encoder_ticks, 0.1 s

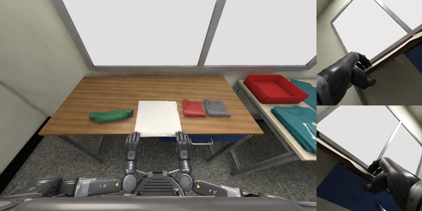R joints 3 35 -72 100 -93 -74 116, 347 -118 826, 88 2 -47, 47 1 88, 40, tips 15 19 124, 21 75 125, 4 75 126, -12 75 122, -27 77 109. L joints 15 37 -89 100 -85 -85 116, 344 122 825, 88 -2 -47, -47 1 -88, 41, tips 15 -20 124, 21 -75 125, 5 -76 125, -12 -75 121, -28 -76 109. Torso joints 356. Base. Head 0 49. Camera 69 0 1445, 66 0 -75, 0 -100 0
2082,2441,1224,3186,984,1203,3367,40,15,19,124,21,75,125,4,75,126,-12,75,122,-27,77,109,2219,2469,1035,3191,1078,1079,3373,41,15,-20,124,21,-75,125,5,-76,125,-12,-75,121,-28,-76,109,356,0,0,2048,2047,2601

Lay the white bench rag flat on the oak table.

2083,2442,1227,3194,994,1208,3358,31,15,24,124,21,69,125,4,69,126,-12,70,122,-27,73,109,2220,2471,1036,3196,1083,1082,3369,33,15,-25,124,21,-69,125,4,-74,125,-12,-70,121,-28,-72,109,355,0,0,2048,2047,2601
